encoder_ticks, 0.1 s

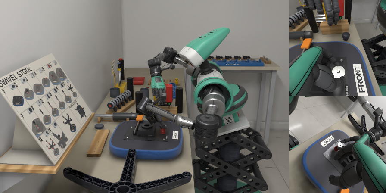R joints 133 36 -92 117 128 -59 -28, 376 45 196, -1 -2 -100, -26 97 -2, 41, tips 15 19 125, 24 74 125, 6 75 126, -10 40 66, -22 39 60. L joints 61 81 -39 123 130 -80 -27, 358 198 116, -51 -14 -85, -27 96 1, 17, tips 14 -25 124, 15 -68 125, 7 -45 63, -10 -43 56, -22 -42 51. Torso joints 94. Base. Camera 292 1680 777, 10 -94 -32, -99 -10 -2
3556,2455,1003,3383,3500,1374,1735,41,15,19,125,24,74,125,6,75,126,-10,40,66,-22,39,60,2747,2974,1602,3446,3532,1133,1745,17,14,-25,124,15,-68,125,7,-45,63,-10,-43,56,-22,-42,51,94,0,0,2048

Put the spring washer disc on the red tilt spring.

3556,2455,1003,3383,3500,1374,1735,40,15,19,125,24,74,125,6,75,126,-10,40,66,-21,39,60,2740,2974,1599,3445,3527,1138,1739,1,16,-36,121,17,-57,123,7,-45,63,-11,-43,56,-21,-41,52,94,0,0,2048
